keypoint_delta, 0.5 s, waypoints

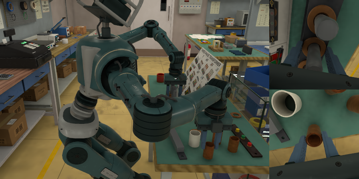R 262 472 659, 0 100 0, 100 0 -2, 34. L 209 481 1101, 0 100 -1, -100 0 2, 50. Base. Camera 525, 0 37 93, 100 0 0

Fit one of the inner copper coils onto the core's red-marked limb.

R496425519506500499496500499 L500452500483500500517500499 B500500500
